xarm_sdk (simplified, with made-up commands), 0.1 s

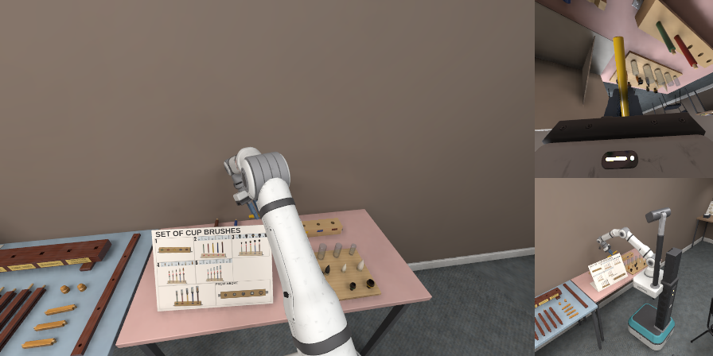R 609 35 227, -50 -32 -80, 48 -88 5, 13. Base. Camera 10 131 819, 81 -18 -56, -22 -98 0
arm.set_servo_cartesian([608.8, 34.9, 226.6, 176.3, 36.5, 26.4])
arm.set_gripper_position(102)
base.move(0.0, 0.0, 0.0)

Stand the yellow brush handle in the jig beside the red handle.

arm.set_servo_cartesian([596.4, 0.2, 233.7, 177.0, 41.3, 8.3])
arm.set_gripper_position(0)
base.move(-0.2, 0.0, 0.0)
